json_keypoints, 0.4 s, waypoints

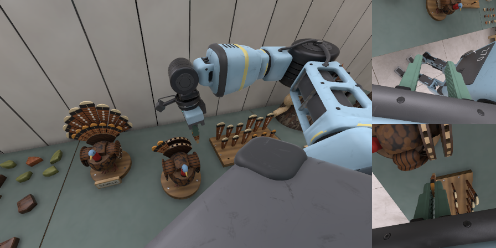R 397 -306 233, -8 -18 -98, 91 -41 0, 5. L 329 257 409, 0 -70 -71, -72 -49 49, 37. Base. Head -40 42. Camera 146 -54 582, 57 -48 -66, -64 -77 0
{"right": {"points": [407.1, -284.3, 351.0, 385.7, -301.0, 233.4, 408.3, -311.3, 233.4]}, "left": {"points": [328.6, 341.2, 494.4, 308.0, 242.6, 423.1, 349.5, 270.9, 395.2]}, "base": [0.0, 0.0, 0.000], "head": [-0.697, 0.725]}

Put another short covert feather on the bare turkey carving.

{"right": {"points": [446.7, -205.2, 380.3, 424.8, -228.9, 264.3, 443.0, -237.3, 264.3]}, "left": {"points": [328.2, 341.4, 495.3, 307.8, 242.8, 424.0, 349.4, 271.0, 396.2]}, "base": [0.1, 0.1, 0.000]}
